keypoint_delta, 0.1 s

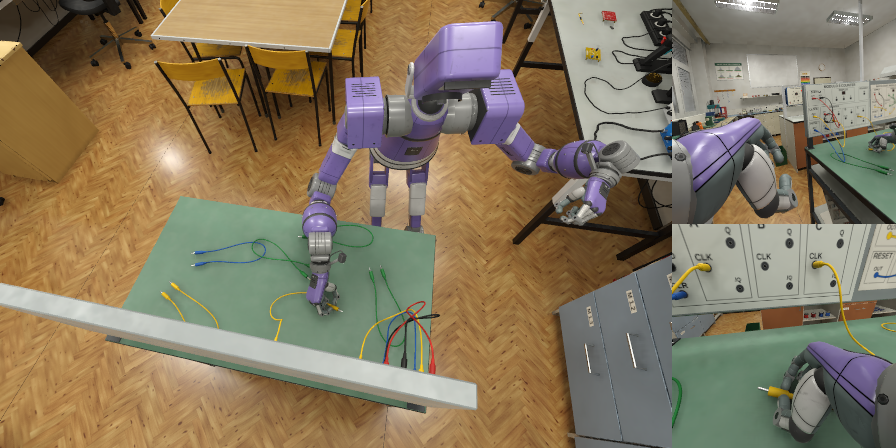R -53 1014 264, 44 83 -35, -62 0 -79, 0, tips 18 34 106, 20 55 108, 6 44 65, -10 41 57. L 585 786 449, -62 75 -22, 19 42 89, 10, tips 18 -29 106, 17 -65 108, 6 -43 74, -10 -40 66. Base. Camera 1018, -4 87 49, 100 4 0

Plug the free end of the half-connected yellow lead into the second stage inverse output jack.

R500499500497500496503500504t501509495i500491495m500501498r500500499 L500500500499498496501502504t500500500i500500500m500500500r500500500 B500500500
